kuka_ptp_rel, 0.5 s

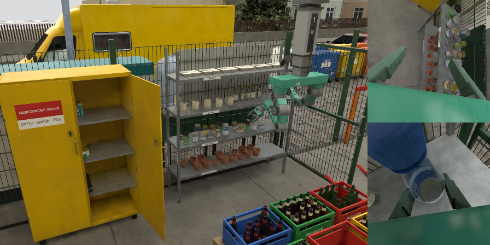R joints 15 34 24 60 22 -78 22, 762 -434 1250, 76 -20 -62, -25 -97 0, 58. L joints -17 -53 38 129 95 121 -126, 300 317 1124, 36 61 -71, 93 -13 36, 104. Torso joints 460. Base. Camera -2123 2189 2238, 85 -37 -36, -40 -92 0

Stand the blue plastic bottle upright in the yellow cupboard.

R: PTP_REL {A1 1.18, A2 -16.55, A3 9.70, A4 16.81, A5 8.99, A6 -12.92, A7 1.03}
R: GRIP(53.5)
